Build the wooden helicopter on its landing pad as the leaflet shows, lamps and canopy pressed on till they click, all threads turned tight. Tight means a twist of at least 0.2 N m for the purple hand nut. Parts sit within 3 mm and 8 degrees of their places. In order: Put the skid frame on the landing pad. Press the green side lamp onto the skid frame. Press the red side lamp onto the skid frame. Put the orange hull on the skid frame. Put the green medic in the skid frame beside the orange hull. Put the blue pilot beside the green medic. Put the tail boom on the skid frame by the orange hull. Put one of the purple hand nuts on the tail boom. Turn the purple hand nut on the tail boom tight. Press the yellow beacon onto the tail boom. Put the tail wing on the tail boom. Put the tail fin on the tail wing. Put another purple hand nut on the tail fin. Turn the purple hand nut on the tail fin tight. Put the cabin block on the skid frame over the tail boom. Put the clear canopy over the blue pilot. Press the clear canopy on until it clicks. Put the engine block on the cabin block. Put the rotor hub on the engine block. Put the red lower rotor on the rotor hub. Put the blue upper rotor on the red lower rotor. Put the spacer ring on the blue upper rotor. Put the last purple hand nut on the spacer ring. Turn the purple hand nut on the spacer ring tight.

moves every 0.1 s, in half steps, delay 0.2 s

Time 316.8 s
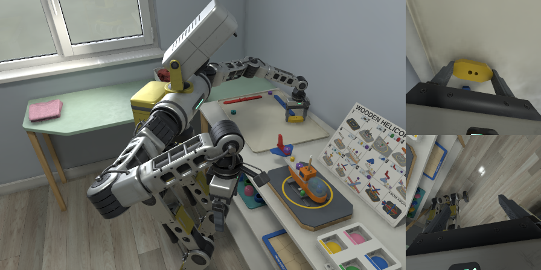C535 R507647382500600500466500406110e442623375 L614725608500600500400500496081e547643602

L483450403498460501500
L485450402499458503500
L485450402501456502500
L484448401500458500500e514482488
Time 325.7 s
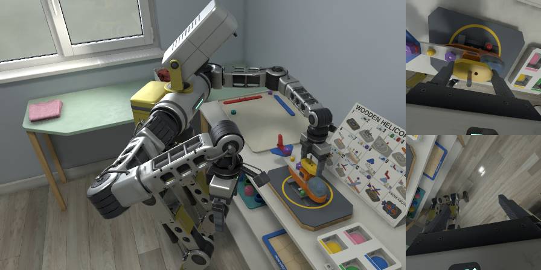C535 R507647382500600500466500406110e442623375 L592693473500600499535499406081e567632541

L500512500
L500510500
L500508500
L500506500
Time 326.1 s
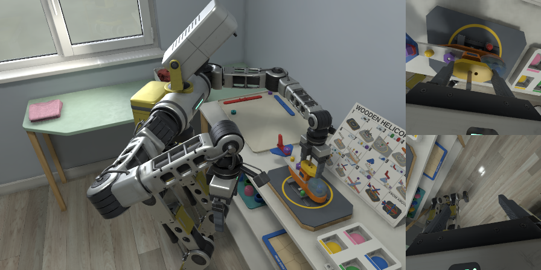C535 R507647382500600500466500406110e442623375 L592696473500600499535499406081e567633540

L500506500
hold
L500502500
hold
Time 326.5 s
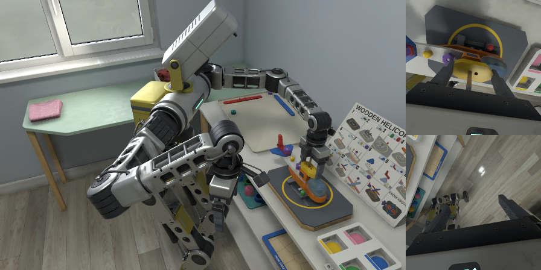C535 R507647382500600500466500406110e442623375 L592697473500600500535499406081e567634540

hold
L500502500500500500512
hold
hold
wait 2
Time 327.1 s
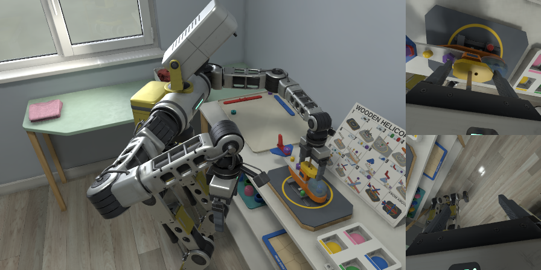C535 R507647382500600500466500406110e442623375 L592697473500600500535500406093e567634540

hold
L500480500
L498458501e500474504
L498428505e500456509
L495412518500500500460
L483418546500500500460
